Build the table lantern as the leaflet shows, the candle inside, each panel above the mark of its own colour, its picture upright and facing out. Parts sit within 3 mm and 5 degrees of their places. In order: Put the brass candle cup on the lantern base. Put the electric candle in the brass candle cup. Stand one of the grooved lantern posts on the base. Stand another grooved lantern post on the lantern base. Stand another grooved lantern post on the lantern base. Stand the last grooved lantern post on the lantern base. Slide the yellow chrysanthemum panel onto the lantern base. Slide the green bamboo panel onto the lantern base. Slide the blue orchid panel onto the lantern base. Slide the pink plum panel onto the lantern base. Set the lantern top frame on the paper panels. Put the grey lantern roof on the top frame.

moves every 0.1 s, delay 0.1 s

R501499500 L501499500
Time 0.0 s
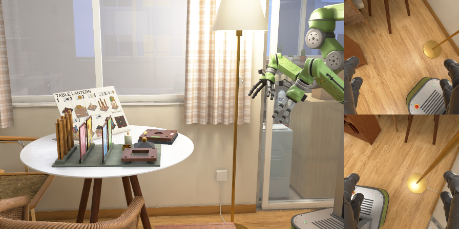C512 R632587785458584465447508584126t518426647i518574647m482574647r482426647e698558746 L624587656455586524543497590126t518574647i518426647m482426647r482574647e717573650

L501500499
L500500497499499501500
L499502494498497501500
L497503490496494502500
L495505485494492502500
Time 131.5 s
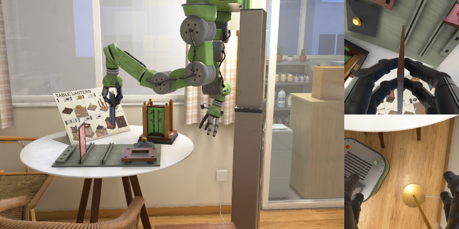C512 R550632754467594492477500597126t518426647i518574647m482574647r482426647e548557687 L426577687491598520408500460000t519507646i518493646m482493646r482507646e492546636

L520473549501484500500
L522473547501484500500
L526472545501483500500
L528472543501483500500e506479528
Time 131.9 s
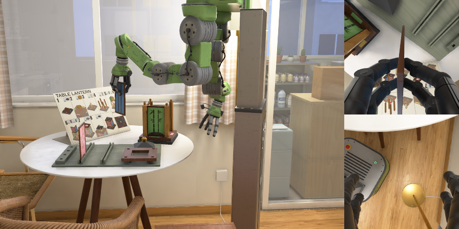C512 R550632754467594492477500597126t518426647i518574647m482574647r482426647e548557687 L434567707487598518420500440000t519507646i518493646m482493646r482507646e492538647

L532473542501484500500
L534474540500484500500
L538479539500484500500
L540483538501483500500
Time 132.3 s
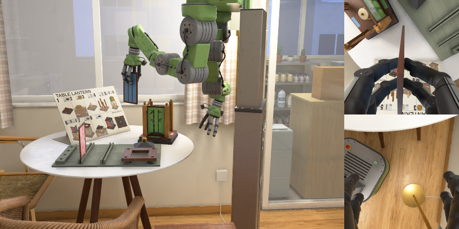C512 R550632754467594492477500597126t518426647i518574647m482574647r482426647e548557687 L446556725483598514436500423000t519507646i518493646m482493646r482507646e496528658

L543490536501483501500
L545494535500483500500
L548498534500484500500
L547499532501484500500
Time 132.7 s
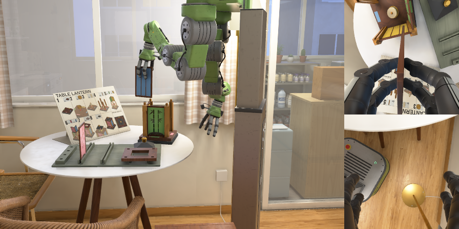C512 R550632754467594492477500597126t518426647i518574647m482574647r482426647e548557687 L463551741480598509457499410000t519507646i518493646m482493646r482507646e503519669

Re500499500 L542503527501486500500e518491521
L535505521501488500500
L524507514501492500500
L513507507501496500500
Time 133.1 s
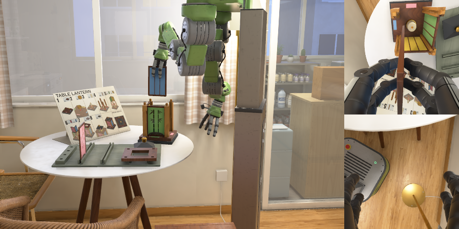C512 R550632754467594492477500597126t518426647i518574647m482574647r482426647e549557687 L480552753478597505476499403000t519507646i518493646m482493646r482507646e510514678

L505505502
hold
hold
hold
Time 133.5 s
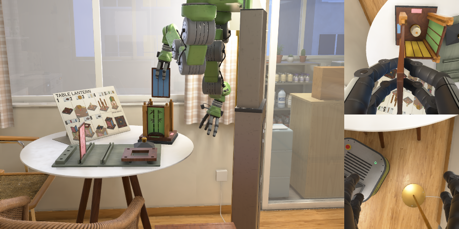C512 R550632754467594492477500597126t518426647i518574647m482574647r482426647e549557687 L484555755478597504480500402000t519507646i518493646m482493646r482507646e512514679

hold
hold
L501498497
hold
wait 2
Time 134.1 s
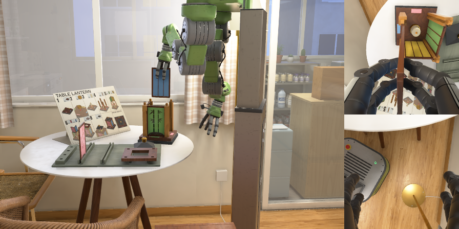C512 R550632754466594492477500597126t518426647i518574647m482574647r482426647e549557687 L484554755478597504480500402000t519507646i518493646m482493646r482507646e512514679

L500501499
L500504499
L500507498501500499500
L499508498502500499500
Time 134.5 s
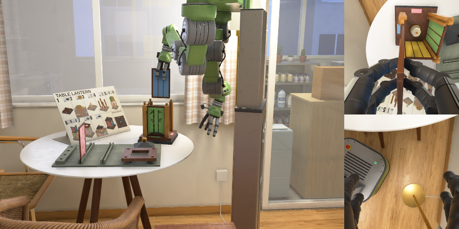C512 R550632754466594492477500597126t518426647i518574647m482574647r482426647e549557687 L484556755478597505480500402000t519507646i518493646m482493646r482507646e512515679

L499509498
L499509498502499499500
L500508499
L500507499
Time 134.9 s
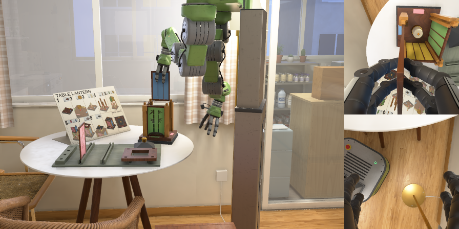C512 R550632754466594492477500597126t518426647i518574647m482574647r482426647e548557687 L483560755480598507481503402000t519507646i518493646m482493646r482507646e512518677

L501505499
L501504498
hold
hold
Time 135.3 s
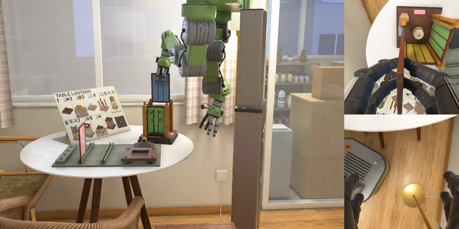C512 R550632754466594492477500597126t518426647i518574647m482574647r482426647e549557687 L483562755480598507481503402000t519507646i518493646m482493646r482507646e512520677

Li500541467r500461470
hold
L500501499
L500507499
L500515498
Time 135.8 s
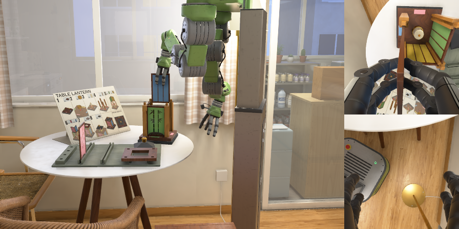C512 R550632754466594492477500597126t518426647i518574647m482574647r482426647e549557687 L483563755480598507481503402000t519507646i518493646m482493646r482507646e512520677

L501526498
L501533498
L501536499500501501500
L501537499
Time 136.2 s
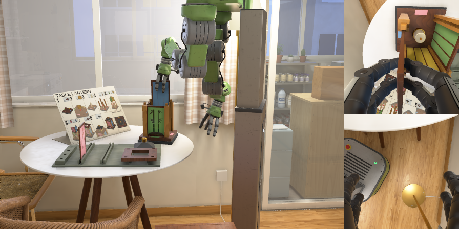C512 R550632754466594492477500597126t518426647i518574647m482574647r482426647e549557687 L483574755480598507481503402000t519507646i518493646m482493646r482507646e512525676

L501537499
L501537498
L500536498
L500535498
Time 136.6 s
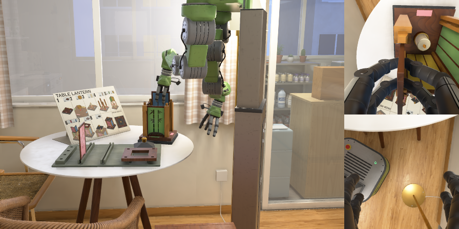C512 R550632754466594492477500597126t518426647i518574647m482574647r482426647e549557687 L483590755479598506480502402000t519507646i518493646m482493646r482507646e512532675

L501530499
L501524499
L501515499
L501509499
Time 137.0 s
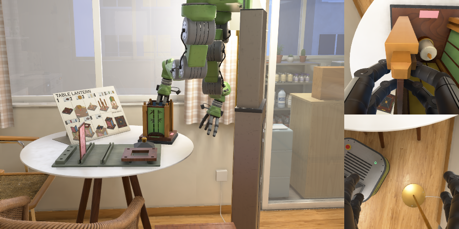C512 R550632754467594492477500597126t518426647i518574647m482574647r482426647e548557687 L483602755479598506480502402000t519507646i518493646m482493646r482507646e512537675

hold
hold
hold
Lt500505498i500504495m500503496r500498496
Lt500512497i500493499m500493499r500507499
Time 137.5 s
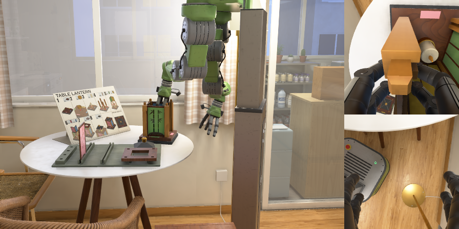C512 R550632754466594492477500597126t518426647i518574647m482574647r482426647e549557687 L483603755479598507480503402000t519507646i518493646m482493646r482507646e512538675

Lt500510496r500508499
Lt500514498i500491500m500492499r500508499
Lt500504502i500490501m500491501r500509501
Lt500500504i500494502m500494502r500504502
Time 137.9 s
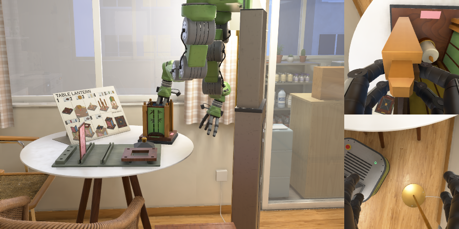C512 R550632754466594492477500597126t518426647i518574647m482574647r482426647e549557687 L483603755479598507480503402016t519519642i518487645m482487645r482514644e512538675

Lt500496504i500497502m500497502
Lt500497502i500500501
hold
Li500501500
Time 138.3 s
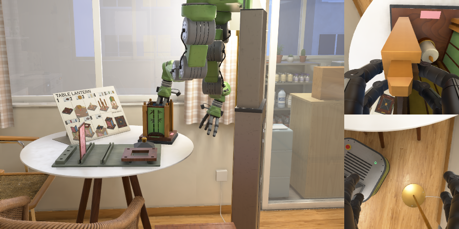C512 R550632754466594492477500597126t518426647i518574647m482574647r482426647e549557687 L483603755479598507480503402021t519519646i518481647m482481646r482519646e512538675

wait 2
L500494498t500498499i500503499m500502499r500497499
L500486498t500492497i500511496m500511496r500489496
L500474499t500498499i500504499m500503499r500497499
L501464499t500493498i500511496m500511497r500489496
